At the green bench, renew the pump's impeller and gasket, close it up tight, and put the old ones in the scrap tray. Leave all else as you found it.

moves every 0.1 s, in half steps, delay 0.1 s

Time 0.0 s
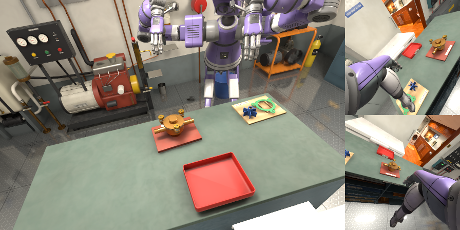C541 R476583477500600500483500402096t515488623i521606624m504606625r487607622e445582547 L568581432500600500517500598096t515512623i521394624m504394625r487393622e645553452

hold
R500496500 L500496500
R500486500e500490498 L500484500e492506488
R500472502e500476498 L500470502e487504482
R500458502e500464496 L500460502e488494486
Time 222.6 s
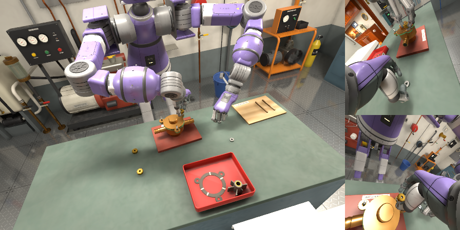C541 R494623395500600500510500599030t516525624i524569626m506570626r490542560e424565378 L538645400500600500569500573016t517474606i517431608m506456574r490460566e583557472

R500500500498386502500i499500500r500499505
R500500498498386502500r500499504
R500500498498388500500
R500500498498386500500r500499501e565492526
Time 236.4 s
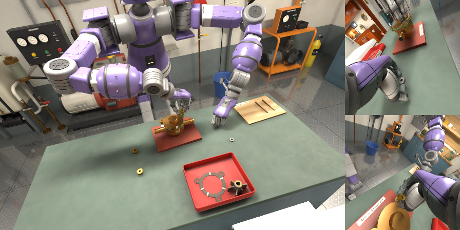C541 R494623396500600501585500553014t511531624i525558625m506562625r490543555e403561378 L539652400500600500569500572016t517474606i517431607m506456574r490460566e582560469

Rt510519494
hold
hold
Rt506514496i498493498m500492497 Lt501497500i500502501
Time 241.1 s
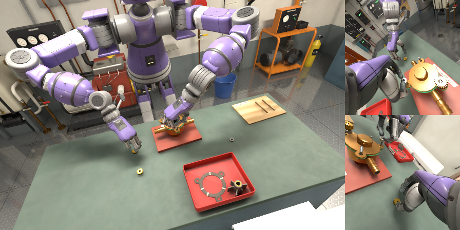C541 R442639365500600501570501429030t515524625i523570626m506570626r490540566e360556398 L489624372500600500596500529004t518467606i519440608m507456565r490458557e561553427

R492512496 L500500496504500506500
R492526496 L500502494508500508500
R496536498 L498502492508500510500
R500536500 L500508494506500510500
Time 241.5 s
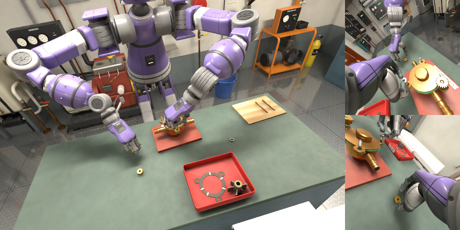C541 R441643365500600501570501429030t515524625i523570626m506570626r490540566e360558398 L489624371494600505596504529001t518465605i519443606m507456565r490458557e561556427

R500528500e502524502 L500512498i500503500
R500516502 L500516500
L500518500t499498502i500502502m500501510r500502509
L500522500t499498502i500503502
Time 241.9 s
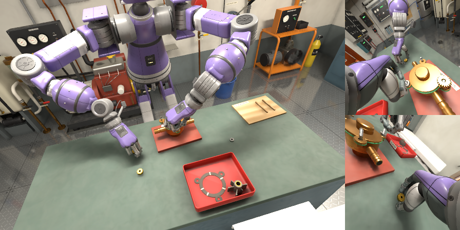C541 R441647365500600501570501429030t515524625i523570626m506570626r490540566e360562398 L489626371492600506596506529000t518463603i519445607m507457566r490459559e560559427

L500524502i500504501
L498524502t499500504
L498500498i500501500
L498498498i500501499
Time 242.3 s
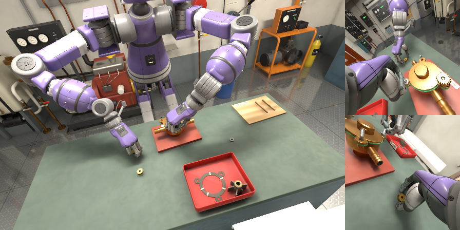C541 R441647365500600501570501429030t515524625i523570626m506570626r490540566e360561398 L489627371492600505596506529000t518460601i519447609m507457574r490460566e561560427

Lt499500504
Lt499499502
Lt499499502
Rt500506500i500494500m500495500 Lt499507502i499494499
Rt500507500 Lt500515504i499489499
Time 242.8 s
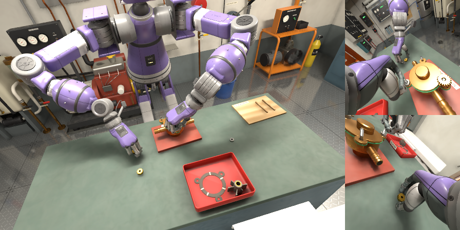C541 R441647365500600501570501429030t515524625i523569626m506569626r490540566e360562398 L489626371492600506596506529000t518458604i519447609m507457574r490460566e560559427

Ri500494500m500494500 L500504500500498500500t499520503i498486499
Rt500506500i500493500m501494500 Lt499521504
Rt500501499m501499499 L502494500t499509500
Rt501508498i500497499m500497499 L502480500t500499499
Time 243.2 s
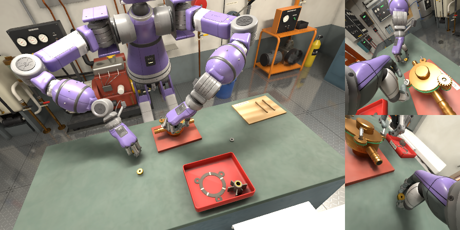C541 R441647365500600501570501429018t515529625i524562626m506564626r490540566e360561398 L489627371492599506595506530020t517479608i517433607m507457575r490460566e561559427

Rt502517495i499495498m499494497r500501498 L510464500t500495499
Rt502520494i499493497m499492497r500500497 L526456501500494498500
Rt501516495r500500497 L550460502500486498500t500498500e529466531
Rt501516495i498491497m500491497r500500497 L576472501498480496500
